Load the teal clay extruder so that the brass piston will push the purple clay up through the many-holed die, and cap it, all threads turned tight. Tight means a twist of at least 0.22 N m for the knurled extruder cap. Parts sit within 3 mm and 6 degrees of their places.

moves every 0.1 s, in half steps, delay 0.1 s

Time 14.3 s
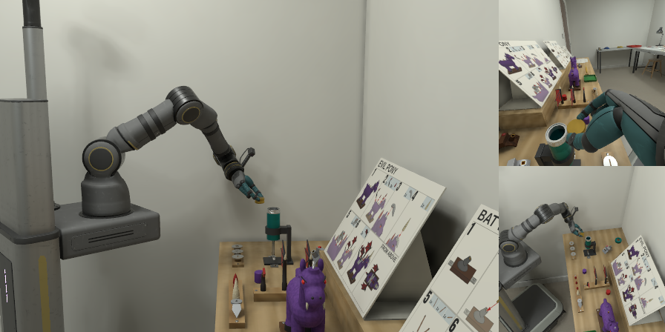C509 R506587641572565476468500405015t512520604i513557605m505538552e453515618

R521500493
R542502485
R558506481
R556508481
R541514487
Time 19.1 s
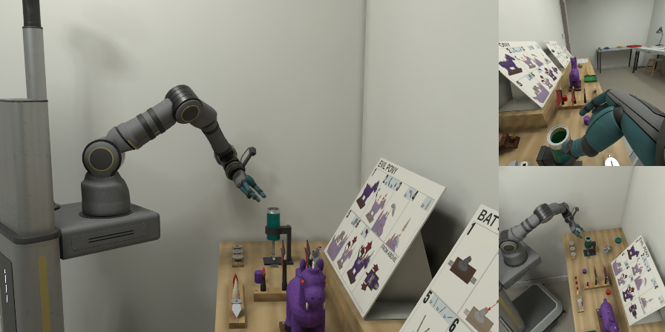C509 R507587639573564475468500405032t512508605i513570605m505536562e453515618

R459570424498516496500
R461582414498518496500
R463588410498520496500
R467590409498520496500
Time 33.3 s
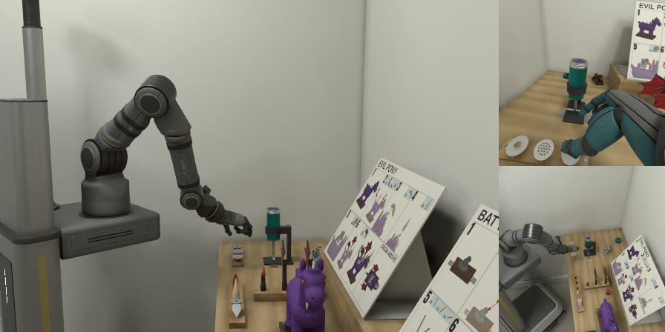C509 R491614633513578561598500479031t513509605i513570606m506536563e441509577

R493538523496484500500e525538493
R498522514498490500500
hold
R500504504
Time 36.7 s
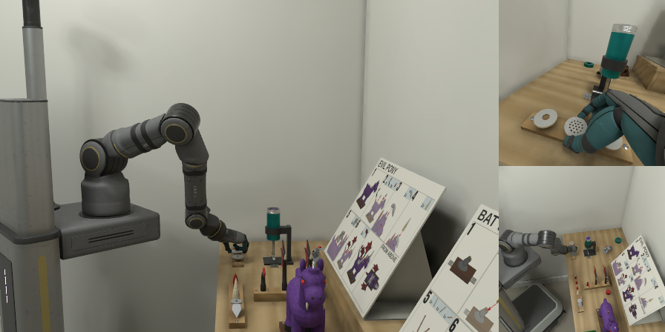C509 R490631646506580560600500490021t513515605i513561606m506536563e455526582

R501480494500506500500i500495499m500500497
R502458486500512500500
R509430475500524500500m500500498
R518406466500532500500
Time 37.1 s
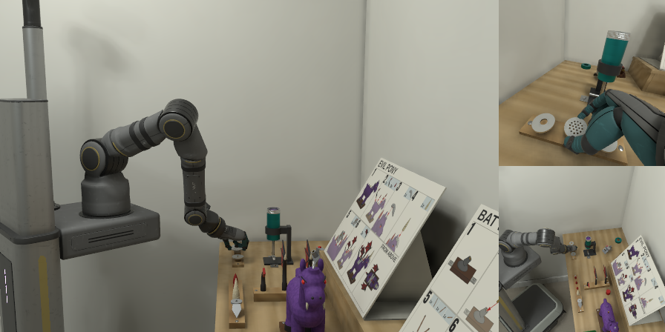C509 R490627645508580559599500486020t513515604i512560605m506536560e454523582

R531390460500538500500
R541384459500540500500
R549386458500540500500
R553390457500540500500
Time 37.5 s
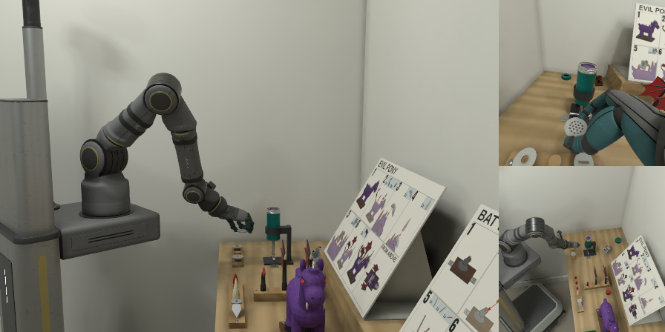C509 R496609638521580556594500466020t513515604i512560605m506536559e444507586

R551398458500536500500
R547408456500534500500
R544424460500528500500
R540442467500524500500
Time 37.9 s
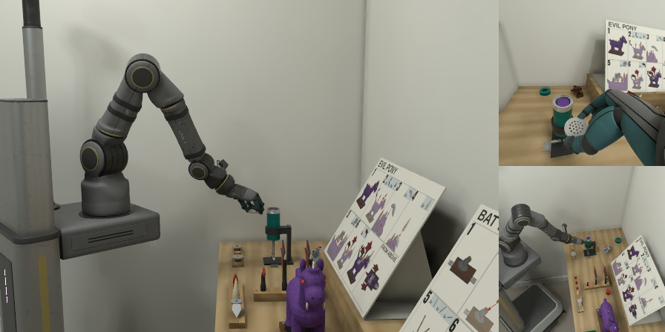C509 R504593630532580551585500447020t513515604i512560605m506536559e430493594

R536468484500518498500
R528492497500512498500
R519506504
hold
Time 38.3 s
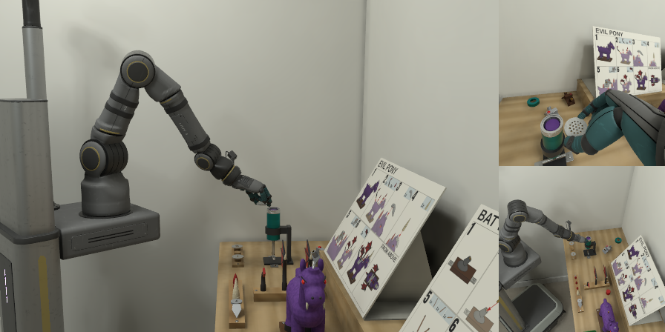C509 R510588627537580548579500439020t513515604i512560605m506536559e426491598

R504502502500502500500
hold
R500500500
hold
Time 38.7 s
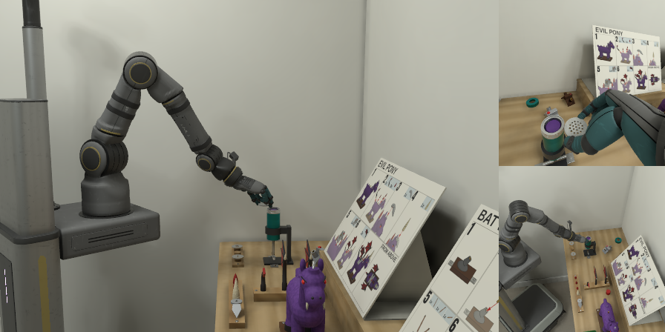C509 R510589628537580547579500438020t513515604i512560605m506536559e428492598

hold
hold
R500502500
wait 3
R516502516
R530502535e529516503
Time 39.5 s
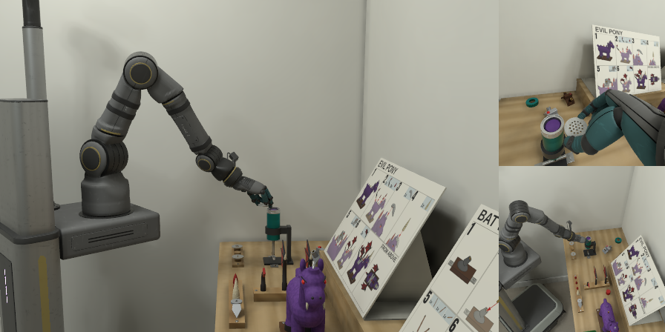C509 R510589628537580547579500438020t513515604i512560605m506536559e428492598

R540504546
R538506546
R528510533
R517514520
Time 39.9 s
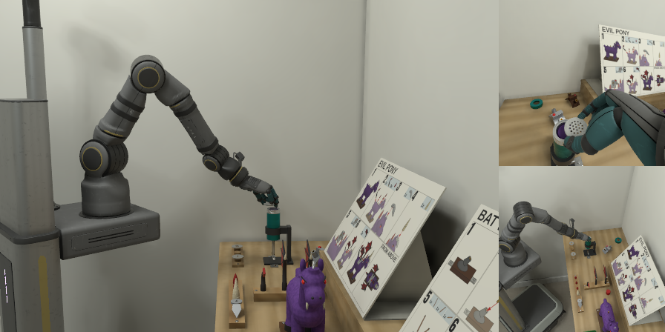C509 R515590634537580547579500438020t513515604i512560605m506536559e433494599

R509516509
R504514503
hold
hold
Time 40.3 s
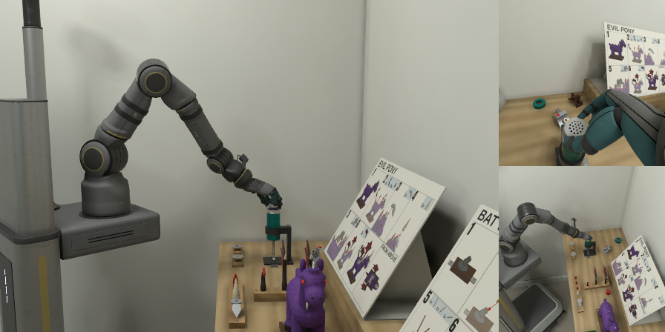C509 R518592636537580547579500438020t513515604i512560605m506536559e437497599

R500502500
hold
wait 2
Rt500502500i501498500
Rt499500500i500499500
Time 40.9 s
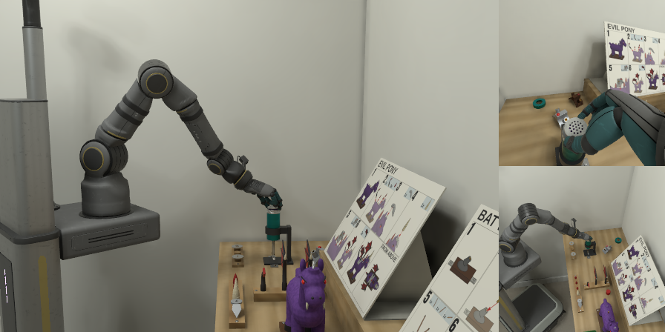C509 R518593636537580547579500438020t513515604i512560605m506536559e437497599

Rt500499500i500501500
Rt500498500i500502500
Rt501498500i500503500
Rt500497500i500503500
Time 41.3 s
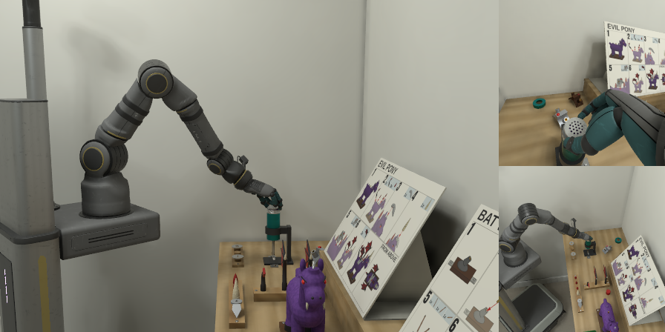C509 R518593636537580547579500438023t513513604i512561605m506536559e437497599

Rt500494500i500508500m500500501
Rt500496500m500500502
Rm500500503
hold
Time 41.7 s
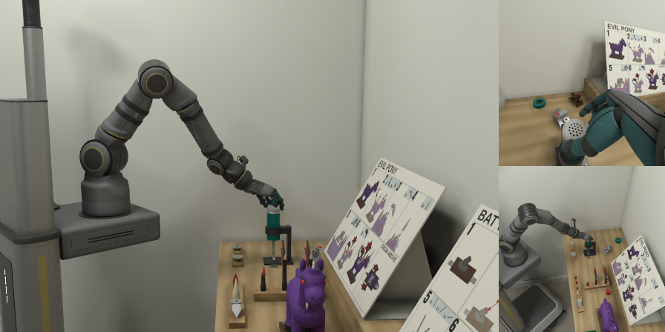C509 R518593636537580547579500438031t513509605i512569605m506536560e437497599

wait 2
R500490500
R496482497
R486470484
R474466471
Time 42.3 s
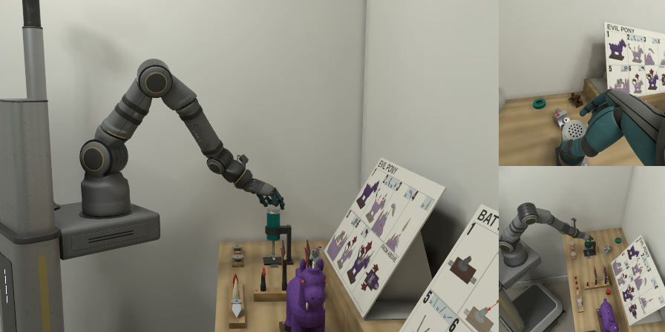C509 R518591636537580547579500438032t513509604i512570605m506536562e436496600

R467470462
R467478460
R477486473
R488494485
